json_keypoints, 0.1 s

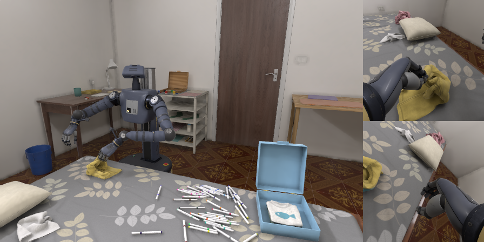R 547 -217 178, 0 0 -100, 98 18 0, 34, tips 15 22 124, 21 71 125, 4 71 125, -13 72 122, -27 74 109. L 521 52 117, -1 -59 -81, -100 1 0, 0, tips 15 -49 121, 21 -55 126, 4 -55 125, -12 -49 122, -28 -51 109. Base. Camera 1508 1233 791, -84 -46 -28, -48 88 0
{"right": {"points": [546.3, -216.6, 297.8, 520.0, -221.6, 177.8, 573.4, -212.1, 177.9], "thumb": [14.8, 22.2, 124.4], "index": [20.7, 71.3, 125.1], "middle": [4.2, 71.4, 125.2], "ring": [-12.6, 71.9, 121.7], "little": [-27.2, 73.8, 109.4]}, "left": {"points": [522.3, 122.8, 214.1, 511.2, 52.1, 117.2, 531.2, 51.8, 117.2], "thumb": [14.8, -49.3, 121.4], "index": [21.1, -54.7, 125.9], "middle": [3.7, -54.9, 125.4], "ring": [-12.3, -49.4, 121.7], "little": [-28.0, -51.5, 109.2]}, "base": [0.0, 0.0, 0.000]}

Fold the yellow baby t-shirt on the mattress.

{"right": {"points": [546.5, -210.3, 298.6, 520.1, -215.2, 178.5, 573.7, -205.9, 178.7], "thumb": [14.9, 21.7, 124.4], "little": [-27.2, 74.0, 109.4]}, "left": {"points": [522.2, 134.0, 210.9, 511.6, 60.5, 116.2, 531.6, 60.2, 116.3], "thumb": [17.5, -60.8, 116.2], "index": [20.0, -42.7, 121.1], "middle": [4.6, -48.9, 122.5], "ring": [-12.3, -48.5, 121.7], "little": [-27.9, -51.4, 109.2]}, "base": [0.1, 0.0, 0.000]}
